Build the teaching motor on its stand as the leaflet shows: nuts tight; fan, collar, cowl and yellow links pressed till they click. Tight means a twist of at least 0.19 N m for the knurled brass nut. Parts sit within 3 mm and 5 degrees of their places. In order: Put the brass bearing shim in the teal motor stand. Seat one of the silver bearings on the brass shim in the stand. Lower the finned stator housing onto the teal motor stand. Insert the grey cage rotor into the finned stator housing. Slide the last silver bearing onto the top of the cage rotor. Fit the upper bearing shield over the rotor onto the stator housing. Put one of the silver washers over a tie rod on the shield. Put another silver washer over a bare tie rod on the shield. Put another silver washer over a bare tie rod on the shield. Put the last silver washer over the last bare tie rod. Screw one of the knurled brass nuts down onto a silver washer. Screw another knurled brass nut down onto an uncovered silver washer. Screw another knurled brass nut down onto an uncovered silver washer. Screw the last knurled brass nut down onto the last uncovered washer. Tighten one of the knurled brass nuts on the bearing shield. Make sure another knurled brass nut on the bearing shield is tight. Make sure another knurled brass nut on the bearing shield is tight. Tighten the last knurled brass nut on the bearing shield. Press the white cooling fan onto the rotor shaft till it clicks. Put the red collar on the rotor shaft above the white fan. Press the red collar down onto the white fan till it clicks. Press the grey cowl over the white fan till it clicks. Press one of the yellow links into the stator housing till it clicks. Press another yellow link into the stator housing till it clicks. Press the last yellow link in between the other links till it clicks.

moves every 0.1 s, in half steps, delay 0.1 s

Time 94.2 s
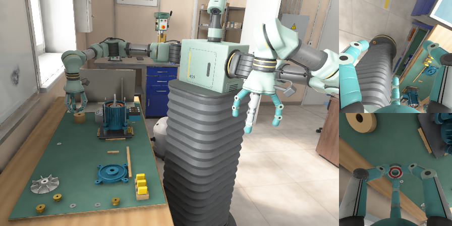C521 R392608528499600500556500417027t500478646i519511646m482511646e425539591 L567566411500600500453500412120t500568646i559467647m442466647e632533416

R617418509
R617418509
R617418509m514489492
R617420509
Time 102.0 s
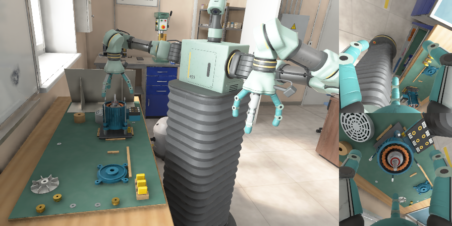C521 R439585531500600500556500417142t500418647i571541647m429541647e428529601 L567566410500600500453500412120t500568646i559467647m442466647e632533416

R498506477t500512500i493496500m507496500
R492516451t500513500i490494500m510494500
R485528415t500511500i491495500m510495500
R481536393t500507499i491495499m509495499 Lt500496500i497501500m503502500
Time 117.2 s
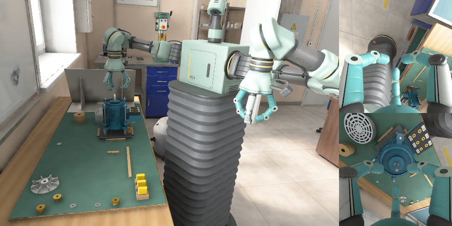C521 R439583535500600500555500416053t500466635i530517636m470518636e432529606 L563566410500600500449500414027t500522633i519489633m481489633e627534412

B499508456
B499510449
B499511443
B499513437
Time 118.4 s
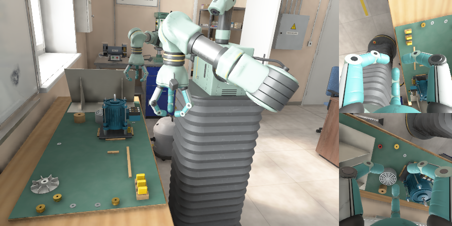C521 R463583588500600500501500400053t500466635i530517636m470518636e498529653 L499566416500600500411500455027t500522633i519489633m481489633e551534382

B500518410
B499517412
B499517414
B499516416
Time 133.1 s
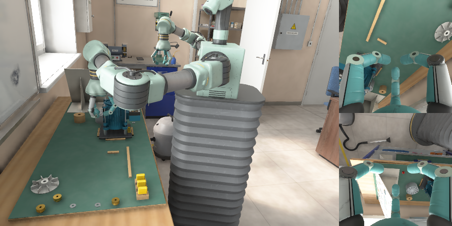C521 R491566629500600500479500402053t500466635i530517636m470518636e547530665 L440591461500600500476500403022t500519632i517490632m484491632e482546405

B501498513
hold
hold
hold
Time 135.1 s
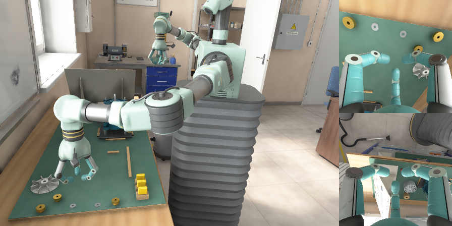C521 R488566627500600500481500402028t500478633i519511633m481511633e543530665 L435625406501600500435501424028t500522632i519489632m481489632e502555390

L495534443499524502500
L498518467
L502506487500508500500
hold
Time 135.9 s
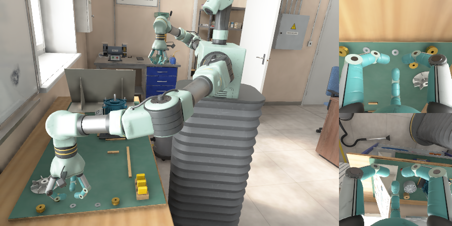C521 R488566627500600500481500402028t500478633i519511633m481511633e543530665 L433631397500600500425500433028t500522632i519489632m481489632e502557391

L504528501
L504544501
L504548501
L502544501
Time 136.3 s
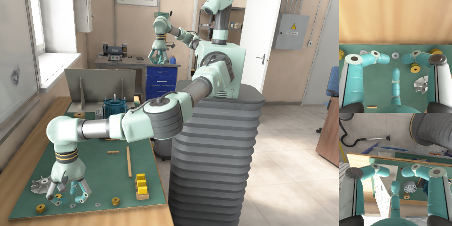C521 R488566627500600500481500402028t500478633i519511633m481511633e543530665 L433636397500600500425500433028t500522632i519489632m481489632e502559391

L502536501
L502522501
hold
hold
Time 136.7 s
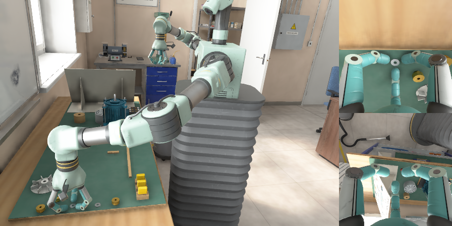C521 R488566627500600500481500402028t500478633i519511633m481511633e543530665 L433642397500600500426500433027t500522632i519489632m481489632e501563393

hold
hold
Lt500495501i496502501m504502501
hold
L504500501t500495500
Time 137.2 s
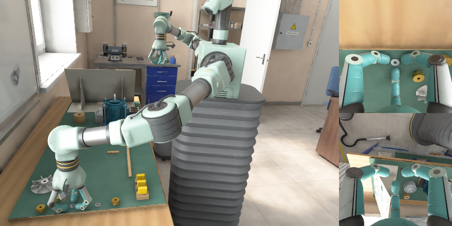C521 R488566628500600500481500402028t500478633i519511633m481511633e543530665 L433642397500600500426500433024t500520633i517490633m483490633e501563393

L504500501t500496500i496503500m504503500
Lt500496500i495503500m505503500
Lt500496500
L504498498t500496500i495502500m505502500
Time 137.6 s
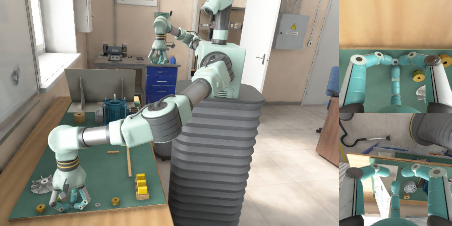C521 R488566628500600500481500402028t500478633i519511633m481511633e543530665 L433642397500600500425500433012t500514633i512493633m488493633e501563393

Lt500498500i500499500m502501500
Lt500499498i497502497m503502497
Lt500497497i495503496m505503496
L503500499
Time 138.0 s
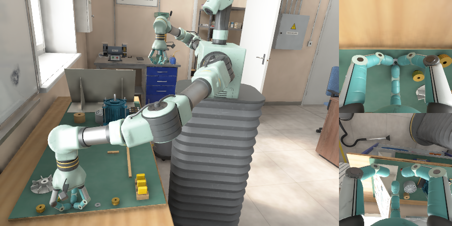C521 R488566628500600500481500402028t500478633i519511633m481511633e543530665 L433642397500600500425500433012t500514633i512493633m488493633e501563393

Lt500497498
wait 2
L503490499
L503480499
L504470505
L505462518
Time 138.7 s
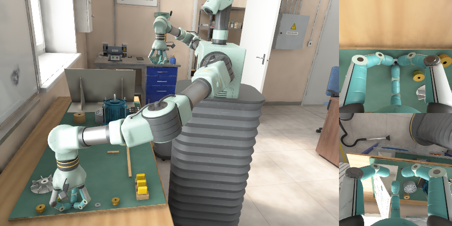C521 R488566627500600500481500402028t500478633i519511633m481511633e543530665 L434641397500600500425500433012t500514633i512493633m488493633e501562392

L510454546500502500500
L514450572
L517446600500504500500
L520448617
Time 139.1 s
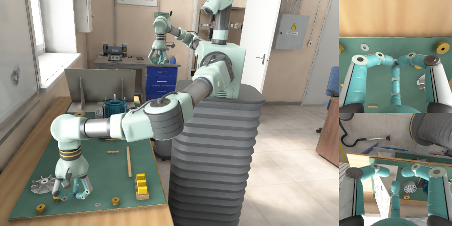C521 R488566627500600500481500402028t500478633i519511633m481511633e543530665 L435634403500600500425500434012t500514633i512493633m488493633e502559391

L522448628
L523450631500502500500
L523450631
L523452631500502500500
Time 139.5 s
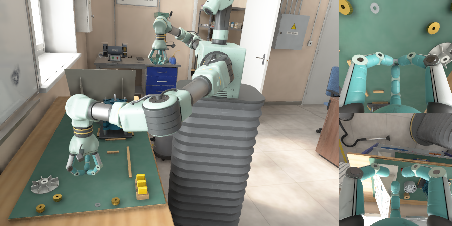C521 R488566627500600500481500402028t500478633i519511633m481511633e543530665 L438625426500600500424500435012t500514633i512493633m488493633e499557393

L523452631
L523452631501504498500
L523452631
L523452631
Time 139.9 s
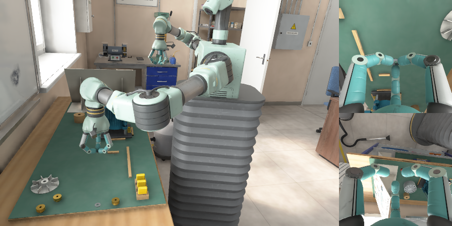C521 R488566628500600500481500402028t500478633i519511633m481511633e543530665 L442618446500600499423500436012t500514633i512493633m488493633e492557397

L523452631500502500500
L523450631
L523450631502502501500
L523452631
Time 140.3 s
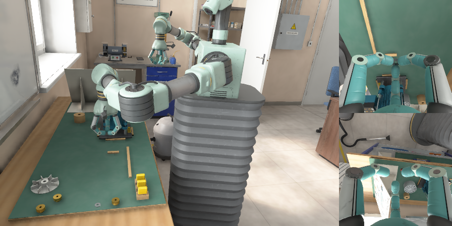C521 R488566628500600500481500402028t500478633i519511633m481511633e543530665 L446609471500600499422500437012t500514633i512494633m488493633e478555412

L524452629503504499500
L524452629
L522452628
L522454628500502500500
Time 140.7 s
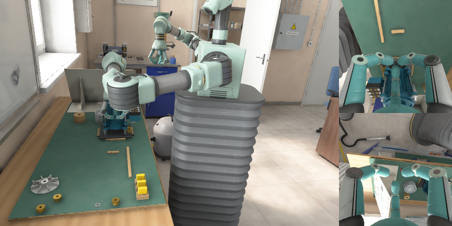C521 R488566628500600500481500402028t500478633i519511633m481511633e543530665 L449602491500600500421500438012t500514633i512494633m488493633e470553425

L521458623500502500500
L521464615
L519480593500502500500
L515494568
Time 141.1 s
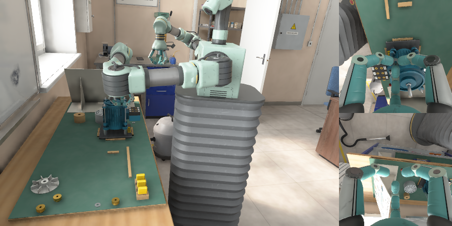C521 R488566628500600500481500402028t500478633i519511633m481511633e543530665 L452595515500600500421500439012t500514633i512494633m488493633e460548449

L509502537502502501500
L504502515
hold
hold
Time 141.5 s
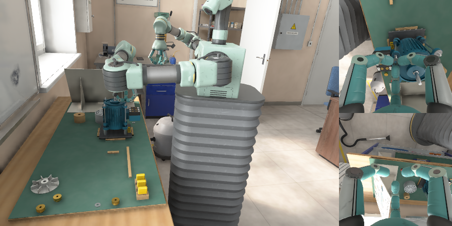C521 R488566628500600500481500402028t500478633i519511633m481511633e543530665 L454595522500600500420500440012t500514633i512494633m488493633e460549453

hold
hold
L501502498
L502506497
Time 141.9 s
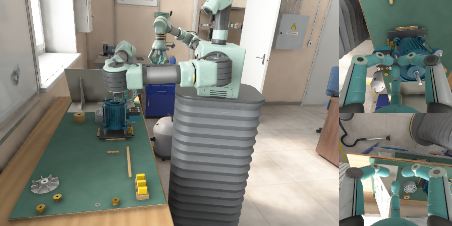C521 R488566628500600500481500402028t500478633i519511633m481511633e543530665 L454595522500600500420500440012t500514633i512494633m488493633e460549453

L502510497
L502512497
L502512497
L502512497
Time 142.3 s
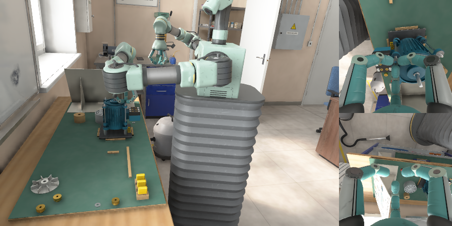C521 R488566628500600500481500402028t500478633i519511633m481511633e543530665 L454597522500600500420500440012t500514633i512494633m488493633e460550453

L502512497
L502510497
L502510497
L501510498
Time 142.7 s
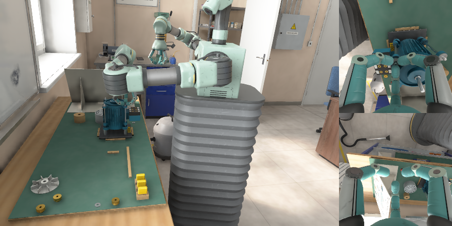C521 R488566628500600500481500402028t500478633i519511633m481511633e543530665 L454599522500600500420500440012t500514633i512494633m488493633e460552453

hold
hold
hold
Lt500498498i496502498m504502497
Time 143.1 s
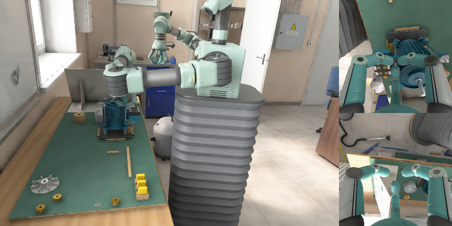C521 R488566628500600500481500402028t500478633i519511633m481511633e543530665 L453601522500600500420500440012t500514633i512494633m488493633e460553453

Lt500499499i499501499m501501499
Lt500501500i501500500m499500500
Lt500502500i502499500m498499500
Lt500504500i503498500m496498500
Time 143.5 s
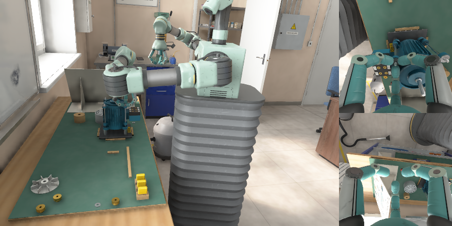C521 R488566628500600500481500402028t500478633i519511633m481511633e543530665 L453601522500600500420500440012t500514632i512494632m488493632e460553453

Lt500505500i504497500m496497500
L504498498
Lm498498500
R502500494 L504494498
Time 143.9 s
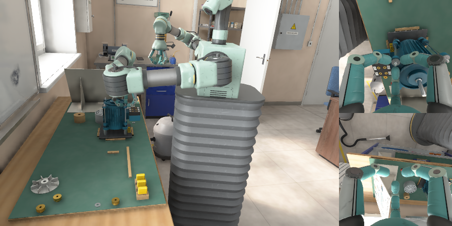C521 R488566628500600500481500402028t500478633i519511633m481511633e543530665 L454601522500600500420500440022t500519632i516491632m484490632e460553453

R495514479500496500500 L503474495m499500500
R487534462500494500500 L503452488
R474558442500490500500 L509438458
R465576423500490500500 L517438425
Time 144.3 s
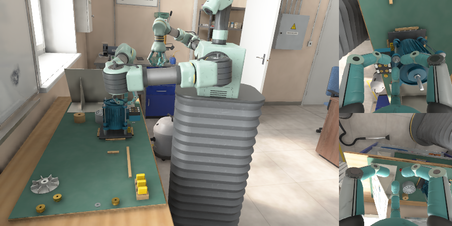C521 R486571623500600500484500401028t500478633i519511633m481511633e539530665 L454595520500600500420500440023t500520632i517491632m483490632e460549451

R459588410500490500500 L526446394
R458592404500490500500 L528454379
R457594403499490502500 L530460373
R457594406499490502500 L530462373
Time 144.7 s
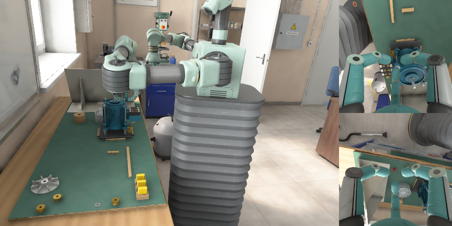C521 R479585610501600500489500401028t500478633i519511633m481511633e528531662 L457588504499600501420500440023t500520632i517491632m483490632e463544438

R457596406499490502500 L532464374e556484388
R457596406499490502500e396540447 L532464374
R457596406499490502500e397542438 L532464374
R457594406499490502500 L530464373
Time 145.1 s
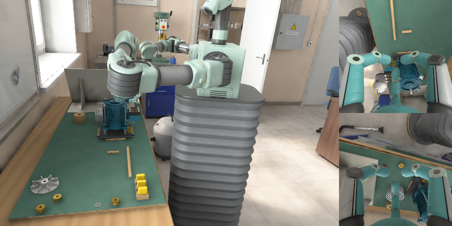C521 R470603592501600500496500400028t500478633i519511633m481511633e507538652 L463581480500600501420500440023t500520632i517491632m483490632e476540413

R457596406499490502500 L531464371498500499500
R459594407499490502500 L531464371
R458590412501490503500 L532462374
R461584418501490503500 L531464376
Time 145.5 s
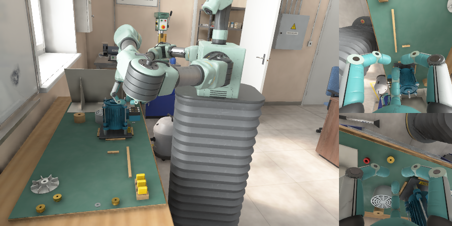C521 R463620576501600500502500400028t500478633i519511633m481511633e492548639 L467575458500600500420500440023t500520632i517491632m483490632e493536396

R468570433499490502500 L531464376
R477552448499492502500 L531464376
R487528472499494502500 L531466383
R496512488 L528468394
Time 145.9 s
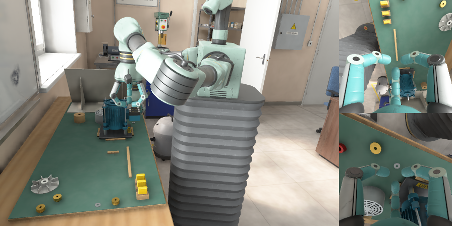C521 R458630567500600500506500400028t500478633i519511633m481511633e485555631 L471570439500600501420500440023t500520632i517491632m483490632e508534386

L524474415
L518478437
L512486465
L506492484
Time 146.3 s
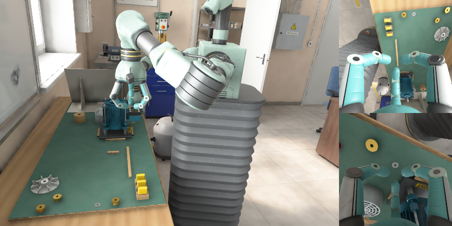C521 R458631566500600500507500400028t500478633i519511633m481511633e484556629 L475566425500600501420500440023t500520632i517491632m483490632e522533380

hold
hold
hold
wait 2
L502496504
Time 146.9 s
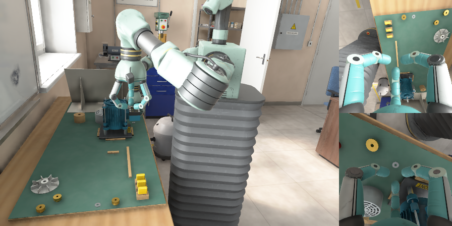C521 R457631566500600500507500400028t500478633i519511633m481511633e484556629 L475566423500600500420500440023t500520632i517491632m483490632e523533380

L503496507
hold
hold
hold
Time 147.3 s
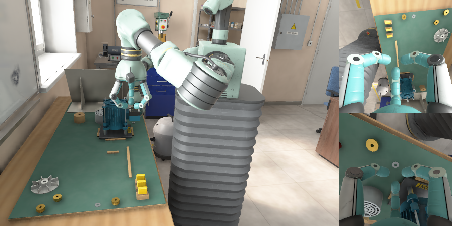C521 R457631566500600500507500400028t500478633i519511633m481511633e484556629 L475566424500600500420500440023t500520632i517491632m483490632e523533380

hold
R503512502
R503528502
R503546502
R502550501
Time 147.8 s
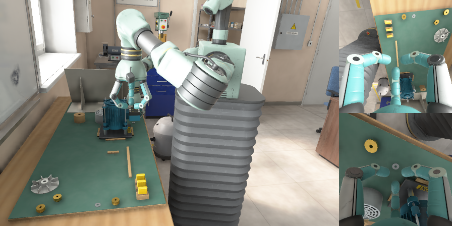C521 R457634566500600500507500400028t500478633i519511633m481511633e484557629 L475566424500600500420500440023t500520632i517491632m483490632e523533380

R503546499
R502538501
R504522501
R503510502
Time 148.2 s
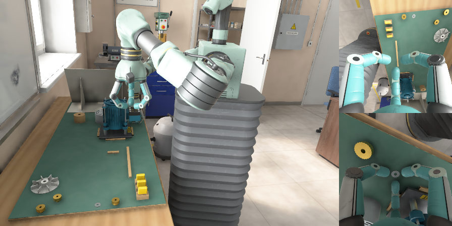C521 R457642566500600500507500400028t500478633i519511633m481511633e485562628 L475566424500600500420500440023t500520632i517491632m483490632e523533380

hold
hold
Rt500503500i497498500m504498500
R503500502t500504500i496497500
Rt500504500m504498500
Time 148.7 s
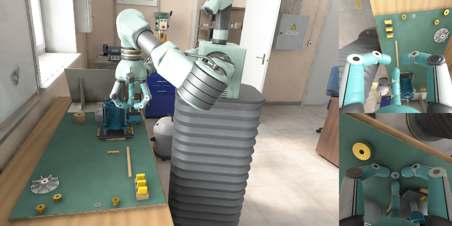C521 R457642566500600500507500400023t500480632i517510632m483509632e485563628 L475566424500600500420500440023t500520632i517491632m483490632e523533380

R503498502t500504500i496498500m504498500
Rt500503500i496498500m504498500
Rt500504500i496498500m504498500
Rt500504500i496498500m504498500
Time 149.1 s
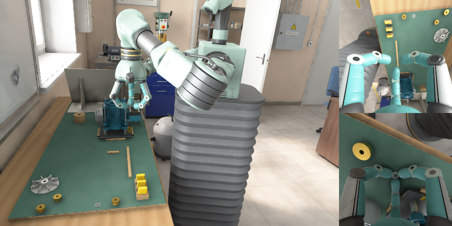C521 R458642566500600500507500400015t500484632i513508632m487507632e485563628 L475566424500600500420500440023t500520632i517491632m483490632e523533380

Rt500504500i496498500m504498500
Rt500500499i499499499m501499499
Rt500502498i496498497m504498497
Rt500503497i496497496m505497496
Rt500503498
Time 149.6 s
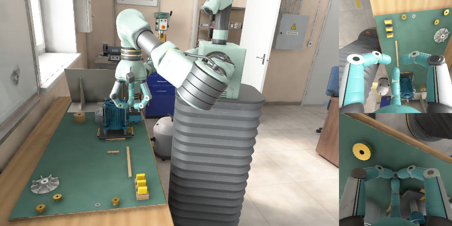C521 R458642566500600500507500400012t500485632i512507633m488507633e485563628 L475566424500600500420500440023t500520632i517491632m483490632e523533380

hold
Rm504498497
hold
hold
